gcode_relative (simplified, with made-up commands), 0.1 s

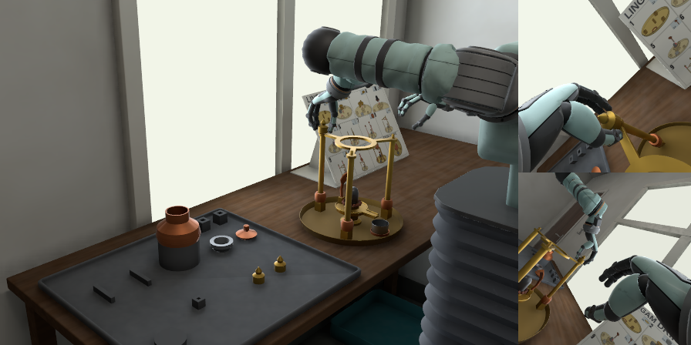R 440 -250 241, 34 62 -71, 46 55 70, 44, tips 12 11 105, 20 68 106, 6 67 105. L 552 -2 247, 0 -1 -100, -100 -3 0, 31, tips 13 -17 105, 20 -61 105, 5 -61 105. Base. Camera -377 1195 698, 65 -67 -36, -72 -70 0

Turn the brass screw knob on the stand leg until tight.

T2 G91 G1 X0.0 Y0.0 Z0.0 A-0.1 B-0.2 C10.8 S31.9
